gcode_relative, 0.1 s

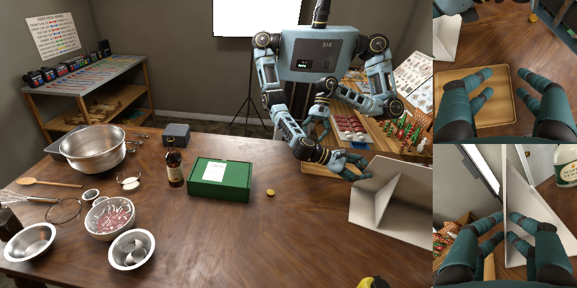R 556 167 1034, 16 96 -23, 83 -25 -50, 7, tips 18 -8 131, 19 15 131, -19 9 132, -19 -8 131. L 363 18 1044, 51 -12 -85, -22 -98 1, 38, tips 19 27 131, 19 -27 131, -19 -28 131, -19 27 131. Base. Camera 1261 -218 1581, -81 -16 -56, -19 98 -1

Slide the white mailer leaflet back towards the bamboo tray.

T1 G91 G1 X0.2 Y-4.7 Z0.1 A0.0 B0.0 C0.0 S0.0
T1 M100 (thumb) 0.0 9.1 -3.7
T1 M100 (index) 0.0 -13.3 -6.0
T1 M100 (middle) 0.0 -11.3 -6.7
T1 M100 (ring) 0.0 9.6 -6.7
T2 G91 G1 X0.0 Y0.0 Z0.0 A0.0 B0.0 C0.0 S38.8
